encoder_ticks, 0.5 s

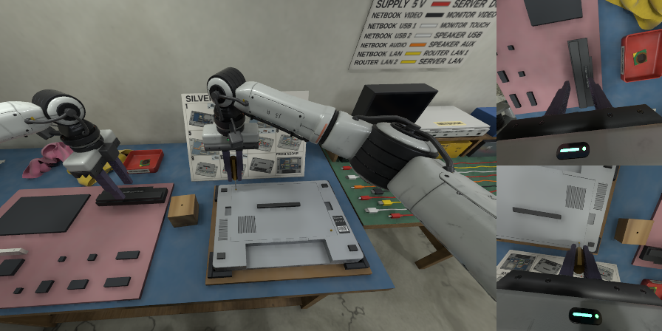R joints 82 -1 -76 64 -104 99 60, 509 39 934, 0 -1 -100, -6 100 -1, 17. L joints 94 61 -100 90 -88 83 -58, 490 376 902, 0 0 -100, 100 5 0, 46. Torso joints 363. Base. Head 0 45. Camera 150 0 1335, 71 0 -71, 0 -100 0
2982,2034,1183,2774,869,3178,2726,17,3118,2739,905,3068,1047,2993,1386,46,363,0,0,2048,2047,2560

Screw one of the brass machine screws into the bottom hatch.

2957,2025,1218,2770,826,3196,3489,0,3118,2737,905,3066,1047,2993,1385,46,363,0,0,2048,2047,2560
